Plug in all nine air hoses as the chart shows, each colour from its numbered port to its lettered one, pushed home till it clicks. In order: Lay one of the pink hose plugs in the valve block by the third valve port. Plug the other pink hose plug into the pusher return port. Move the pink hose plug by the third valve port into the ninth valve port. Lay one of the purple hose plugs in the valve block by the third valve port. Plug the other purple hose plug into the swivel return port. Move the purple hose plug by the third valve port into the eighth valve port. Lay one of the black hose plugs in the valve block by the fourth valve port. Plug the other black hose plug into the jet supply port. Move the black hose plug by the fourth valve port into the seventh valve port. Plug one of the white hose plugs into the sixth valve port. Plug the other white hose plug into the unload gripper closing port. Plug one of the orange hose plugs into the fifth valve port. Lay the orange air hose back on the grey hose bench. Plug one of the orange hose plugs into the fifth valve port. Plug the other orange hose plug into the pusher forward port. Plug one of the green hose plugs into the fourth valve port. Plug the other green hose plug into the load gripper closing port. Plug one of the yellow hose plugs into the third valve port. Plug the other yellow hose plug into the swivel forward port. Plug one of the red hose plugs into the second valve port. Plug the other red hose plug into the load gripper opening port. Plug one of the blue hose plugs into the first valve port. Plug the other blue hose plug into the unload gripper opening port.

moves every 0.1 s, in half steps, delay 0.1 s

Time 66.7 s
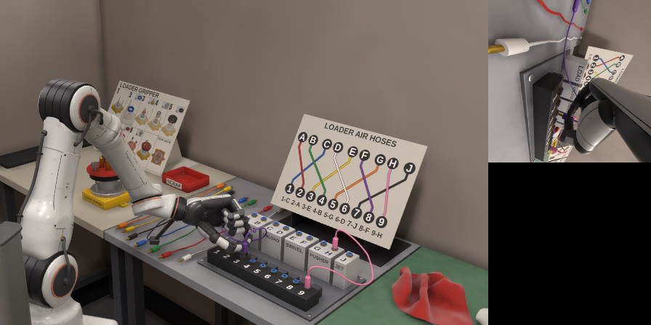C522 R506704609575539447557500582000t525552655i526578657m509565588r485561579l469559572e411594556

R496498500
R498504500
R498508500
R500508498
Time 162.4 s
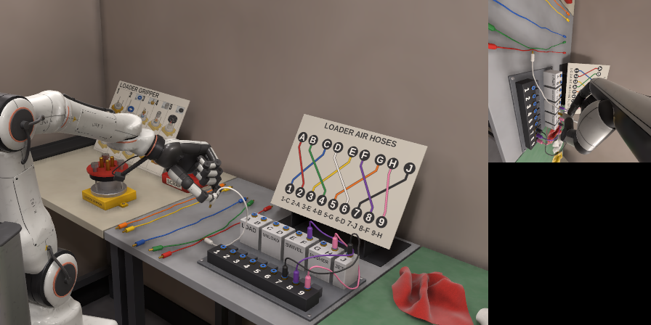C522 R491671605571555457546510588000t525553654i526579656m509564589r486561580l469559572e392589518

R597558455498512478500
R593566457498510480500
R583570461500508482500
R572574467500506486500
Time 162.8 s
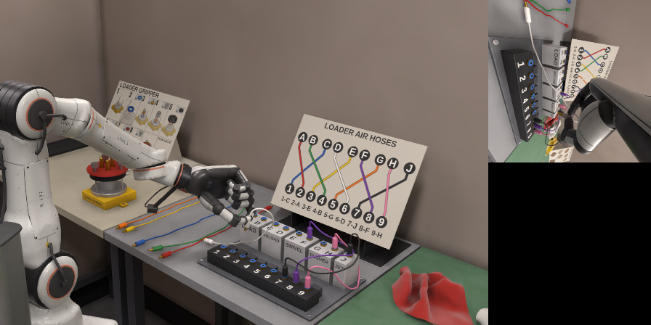C522 R512683596574544450555503584000t525553654i526579656m509564589r486561580l469559572e402588534

R556570473498504490500
R542566477
R528556482
R516542486
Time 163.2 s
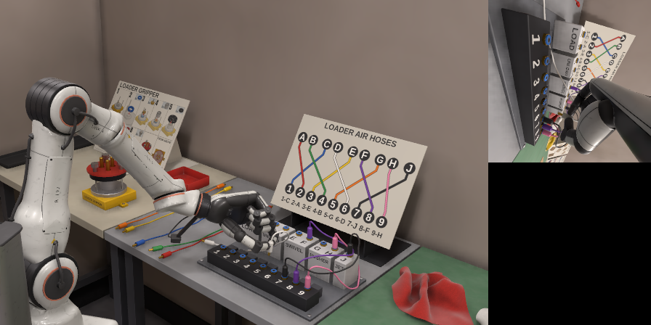C522 R524697592575540448557500582000t525553654i526579656m509564589r486561580l469559572e413591545

R506522490
R500506494t503523487i504479487m500500499
Rt503519490i504483490m500500498r500501498l500501499
Rt502515492i503487492m500501497r500501497l500501498
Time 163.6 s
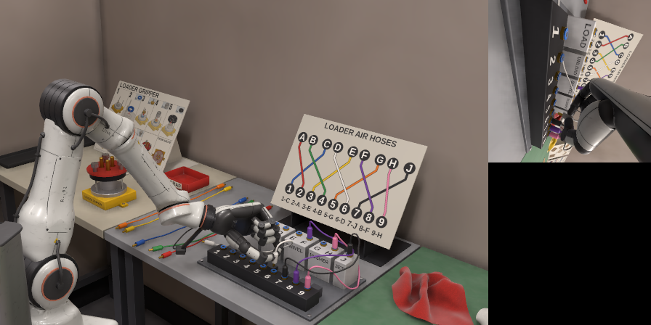C522 R525701591576540448557500582000t525553654i527579656m509564589r486561579l469559572e415592547

R500500498500502500500t501510494i502491495r499502498
Rm500500501r499501500l501500500
Rl501500501
hold
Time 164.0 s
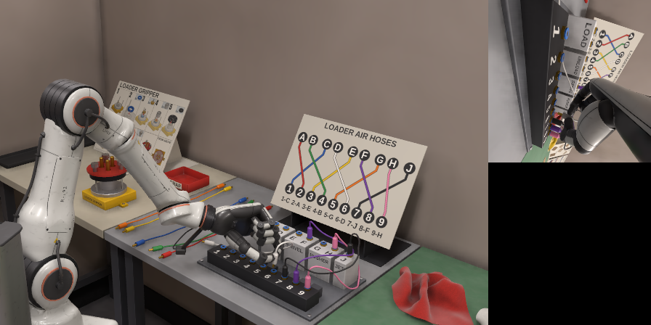C522 R525701591575540447557500582000t525552654i526579656m509565587r485562578l468560570e415592547

hold
Rr500499501l501499501
R500504496500500498500
R502508496
R502510496
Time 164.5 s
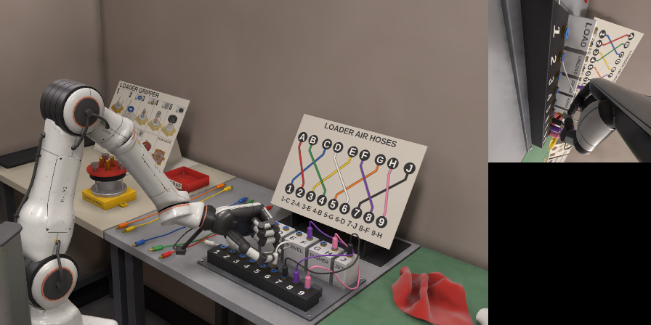C522 R525702590575539447557500582000t525552654i526579656m509565588r485561579l469559572e416592548

R500510498
R498510498
R498510500
R498506500
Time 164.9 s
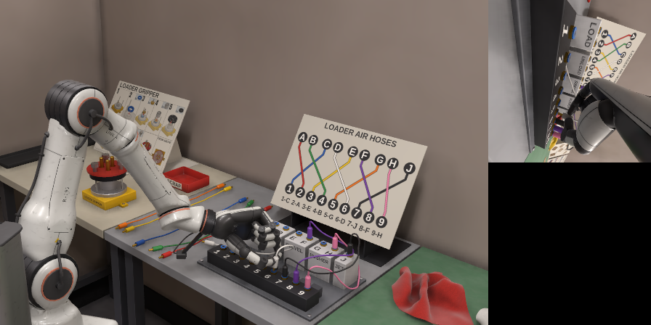C522 R526704590576539447557500582000t525552654i526579656m509565588r485561579l469559572e417593549

R498504498t502512494i502489494m500499501
Rt502515492i502487492
Rt502518491i503484491
Rt503521489i504481489
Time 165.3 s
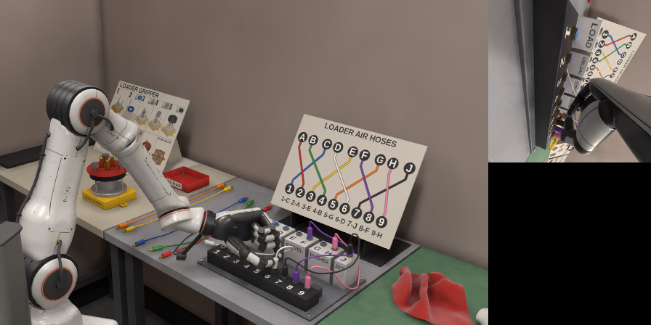C522 R526704590576539447557499582000t525552654i526579656m509564589r485561579l469559572e417593550

Rt504523487i505479487
R496504498t504524486i505478486
R496508498
R496512498500500500500
R496514498
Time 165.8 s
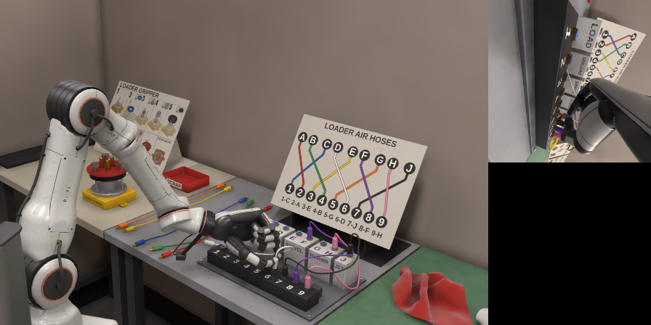C522 R525705590576539448557499582000t525553654i526579656m509564589r485561579l469559572e417593550

R496516496
R496520496
R496522496
R496522494
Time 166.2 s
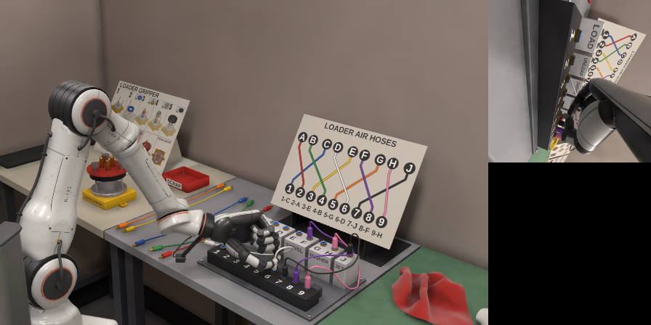C522 R525706590576539448557499582000t523553654i526580656m509564589r485561579l469559572e418594551

R496524494t505523487i505477485
R496524494
hold
hold
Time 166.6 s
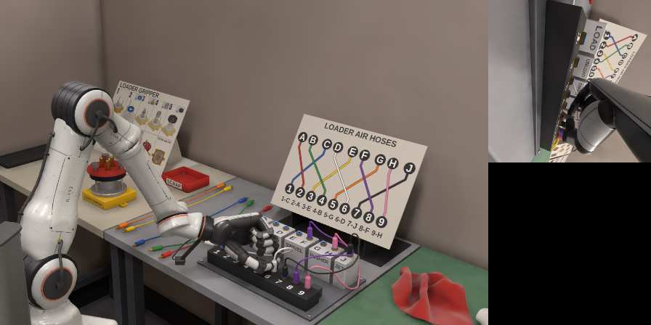C522 R525708591576539448557498582000t521553653i526580657m509564589r485561579l469559572e419594552

R498508496t505519489i504480487
R500500498t503508496i502491495
R500500498t499500500i499500500
R496496500t499499500i499501500
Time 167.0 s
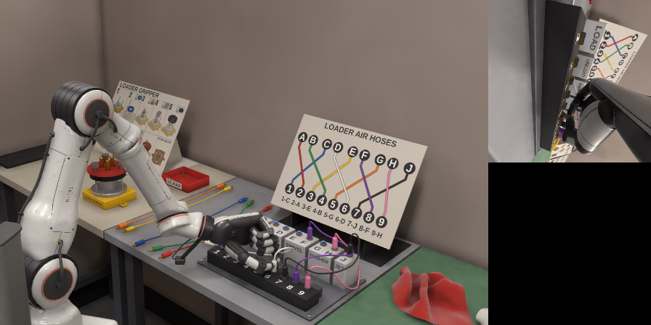C522 R525708591576539448557499582000t522553653i527580657m509564589r485561579l469559572e419594552

R484478508502496498500t499498500i499502500
R468460520508492498500t500498500i500502500
R452454537518488504500t500496500i499505500m500500501r500500501l500500501
R447462553526486514500t501495501i499506500m500499507r500500504l500499502
